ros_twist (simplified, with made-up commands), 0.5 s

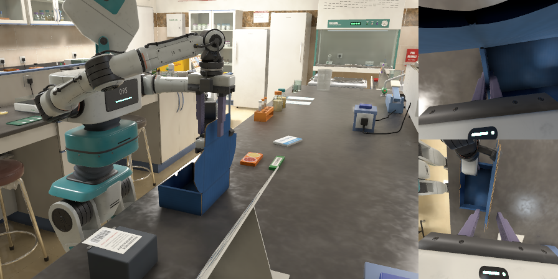R 554 -147 257, -1 0 -100, 100 -4 -1, 50. L 476 30 18, 0 0 -100, -4 -100 0, 9. Base. Camera 938 -1097 544, -36 89 -29, 93 38 0

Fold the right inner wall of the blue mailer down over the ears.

right_twist: {linear: {x: -0.001, y: 0.000, z: -0.002}, angular: {x: 0.00, y: 0.00, z: 0.00}}
right_gripper: {position: 0.010}
left_twist: {linear: {x: 0.000, y: 0.000, z: 0.000}, angular: {x: 0.00, y: 0.00, z: 0.00}}
left_gripper: {position: 0.000}
cmd_vel: {linear: {x: 0.000, y: 0.000}, angular: {z: 0.000}}
